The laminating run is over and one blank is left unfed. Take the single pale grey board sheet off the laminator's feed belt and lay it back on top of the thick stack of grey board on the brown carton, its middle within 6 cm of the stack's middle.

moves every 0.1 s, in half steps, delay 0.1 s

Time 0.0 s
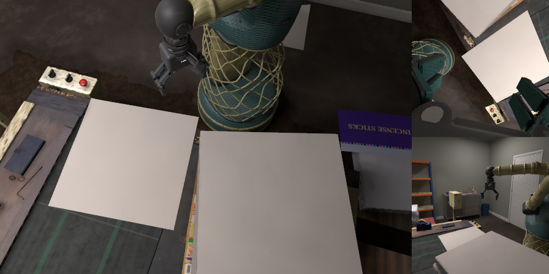C565 R482682376500600499413500451112e585622439

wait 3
Re502494498
hold
Re502488496
Re502486496
R500500502e504484496
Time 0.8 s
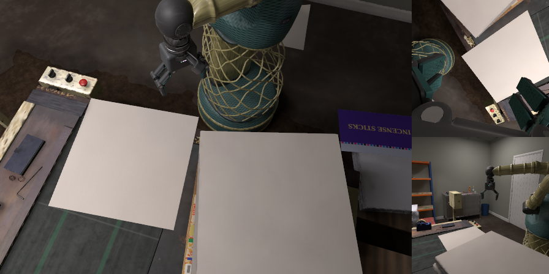C565 R482682376500600499413500451112e586621438

Re504484494
Re504480494
Re504478492
Re504478492
Re504476492
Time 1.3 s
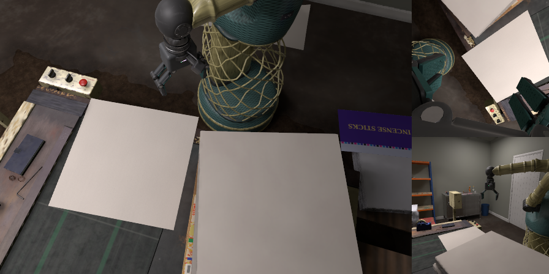C565 R482682376500600499413500451112e586615436

Re503474490
Re503470490
Re501470490
Re501472488
Re501472488
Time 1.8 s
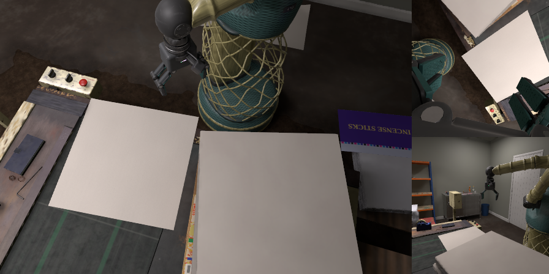C565 R482682376500600499413500451112e587608434

Re501472488
Re501472488
Re501472488
Re501472488
Re501472486
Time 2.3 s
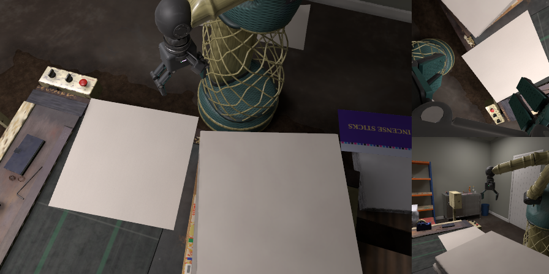C565 R482682376500600499413500451112e587600430

Re499470486
Re499470486
Re499470486
Re497470486
Re497472486
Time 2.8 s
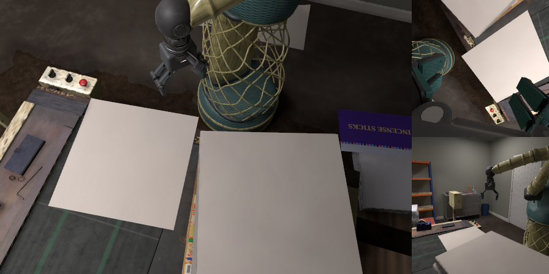C565 R482682376500600499413500451112e587592426

Re497472486
Re497472486
Re497472486
Re497474484
Re497474484
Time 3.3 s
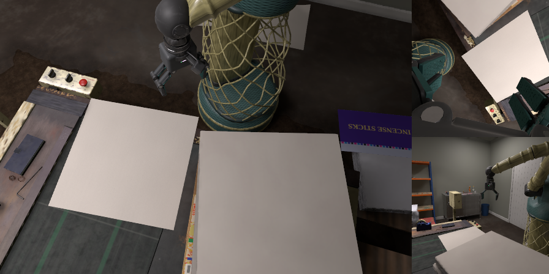C565 R482682376500600499413500451112e586584422

Re495472484
Re495472484
R500498502e495474484
Re497480488
Re497484490
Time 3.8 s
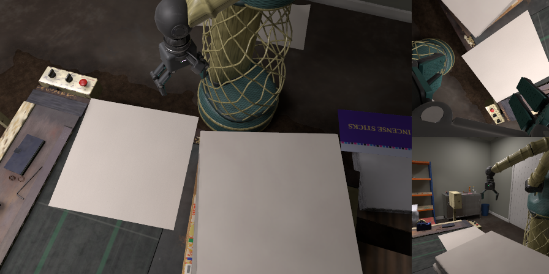C565 R482682376500600499413500451112e585577417

Re498486492
Re498488494
Re498490496
R500496500
Re500494498
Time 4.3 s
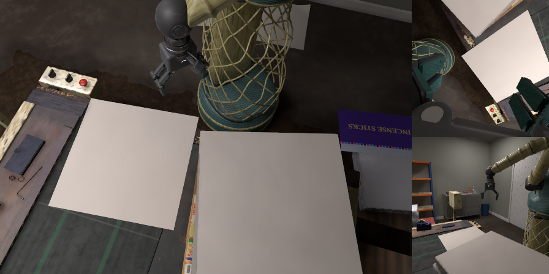C565 R482682376500600499413500451112e584573415

hold
hold
hold
hold
R490504507498502498500
R477512513496504496500
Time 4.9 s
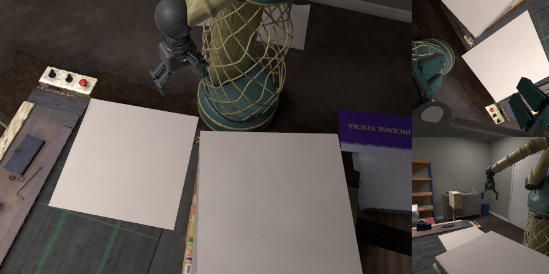C565 R482682376500600499413500451112e584573415

R461526522493510490500
R452540531491516484500
R450552539487520481500
R452558543485524479500
R459562546483526479500
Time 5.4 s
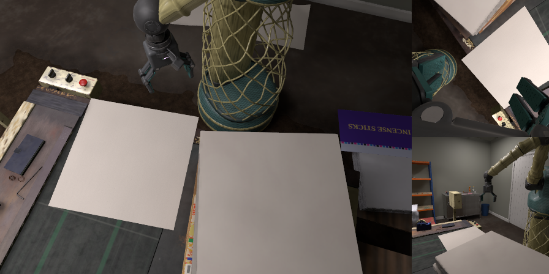C565 R471691383511599491408506462112e564568408

R465564546483524479500
R468564544485524477500
R470564544485526477500
R472564544485526479500
R476564543485524479500
